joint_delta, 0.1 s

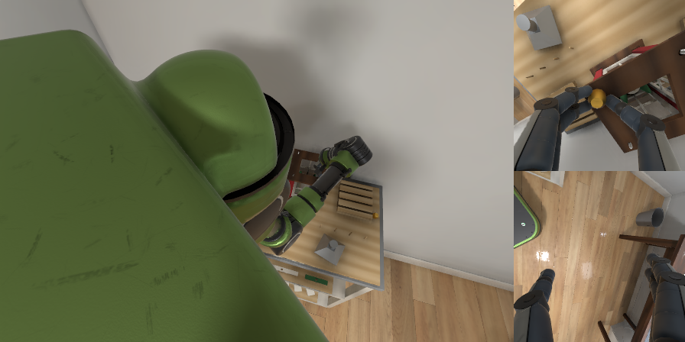R joints 21 -21 111 0 -105 0, 340 -316 110, 40 -15 -90, 85 -31 43, 126, tips 0 -75 146, 12 74 147, -12 74 147. L joints 21 14 90 -38 -98 -103, 505 448 209, 1 -4 -100, -27 96 -5, 17, tips 0 17 145, 12 -18 147, -12 -17 146. Torso joints 842. Base. Head 68 55. Camera 61 68 998, 22 54 -82, 93 -38 0

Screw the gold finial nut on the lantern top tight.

R500499500500500500500i500500500m500500500 L520447573614701163485t500495498i500504498m500502499 B500500500
